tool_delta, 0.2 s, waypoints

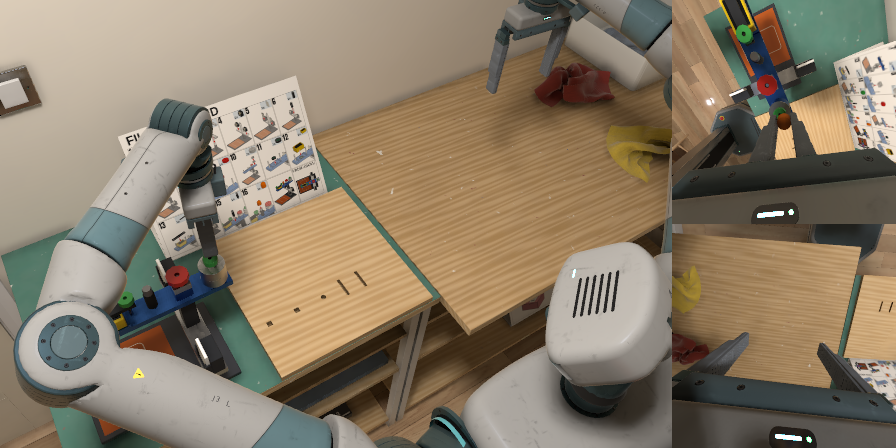R 401 775 1062, 0 100 0, -90 0 -44, 128. L -203 824 649, 1 100 1, -30 -1 95, 24. Camera 1123, 1 76 64, 100 -2 0

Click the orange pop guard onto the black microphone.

R500501500500500500500 L562481503501501497478
